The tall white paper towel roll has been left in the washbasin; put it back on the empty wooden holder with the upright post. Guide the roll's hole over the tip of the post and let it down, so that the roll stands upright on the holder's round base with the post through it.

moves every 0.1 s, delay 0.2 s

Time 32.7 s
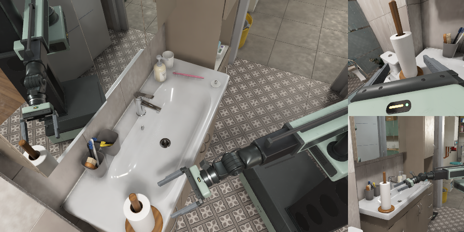C555 R491731319412529463461500592110e573711353

hold
hold
hold
hold
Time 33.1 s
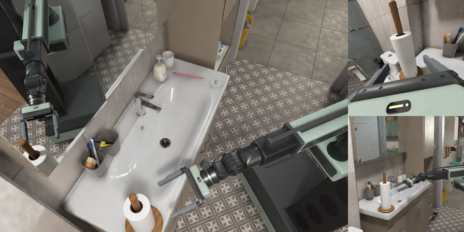C555 R491731319412529463461500592110e573711353

done
